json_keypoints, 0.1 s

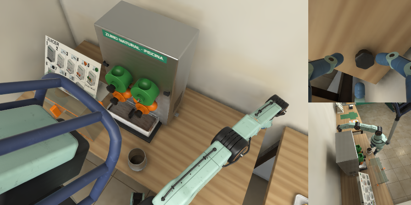R 489 -512 67, 5 -8 -100, 91 -40 8, 58, tips 0 -37 147, 32 18 147, -32 19 147. Base. Camera -72 2 1095, 53 5 -84, 12 -99 2
{"arm": {"points": [482.5, -502.8, 186.9, 453.6, -496.4, 64.3, 524.6, -527.8, 70.6], "thumb": [0.0, -36.7, 146.9], "index": [31.9, 18.2, 146.7], "middle": [-32.1, 18.9, 146.8]}, "base": [0.0, 0.0, 0.000]}

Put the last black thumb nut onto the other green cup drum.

{"arm": {"points": [481.3, -502.6, 187.8, 452.6, -496.2, 65.1, 523.6, -527.6, 71.6], "index": [32.6, 17.4, 146.3], "middle": [-32.1, 18.8, 146.8]}, "base": [17.9, -5.4, 0.000]}
